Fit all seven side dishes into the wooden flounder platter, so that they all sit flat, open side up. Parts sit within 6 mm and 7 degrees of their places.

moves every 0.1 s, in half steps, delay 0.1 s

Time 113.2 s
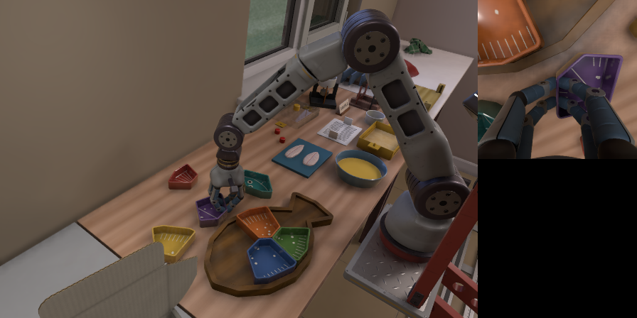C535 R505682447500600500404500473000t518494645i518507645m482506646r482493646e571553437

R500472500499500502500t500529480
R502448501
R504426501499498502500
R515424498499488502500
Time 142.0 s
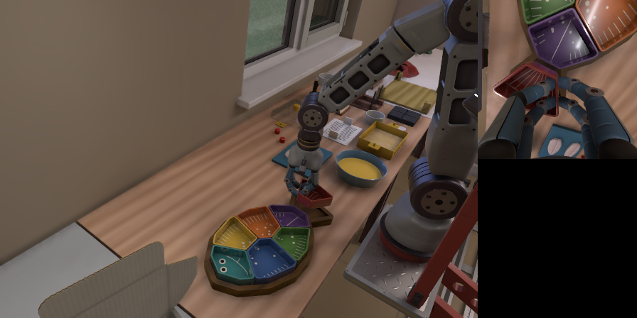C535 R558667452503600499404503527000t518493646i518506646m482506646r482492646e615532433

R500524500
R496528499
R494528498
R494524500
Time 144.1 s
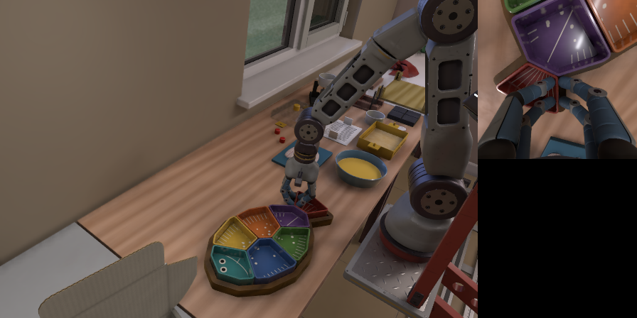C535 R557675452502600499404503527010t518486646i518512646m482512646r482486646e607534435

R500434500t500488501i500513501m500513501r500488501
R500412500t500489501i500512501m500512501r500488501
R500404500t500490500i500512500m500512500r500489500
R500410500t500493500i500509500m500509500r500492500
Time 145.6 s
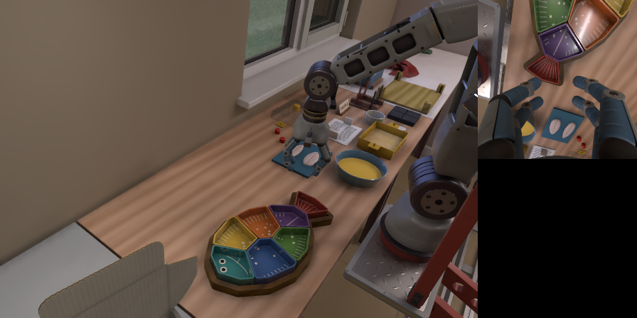C535 R558645452502600499404503527049t518468647i518532646m482533646r482467647e631530428

hold
hold
hold
hold
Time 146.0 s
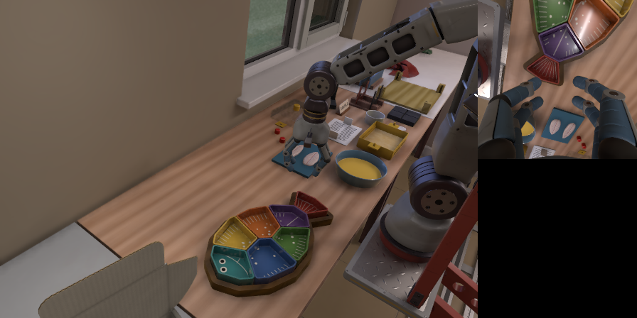C535 R558646452502600499404503527049t518468647i518532646m482533646r482467647e631530428

hold
hold
hold
hold
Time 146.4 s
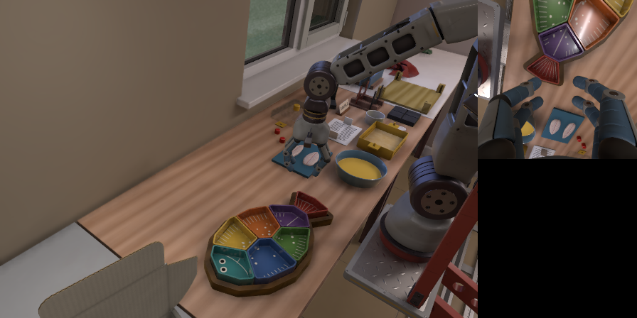C535 R558645452502600499404503527049t518468647i518532646m482533646r482467647e631530428

done
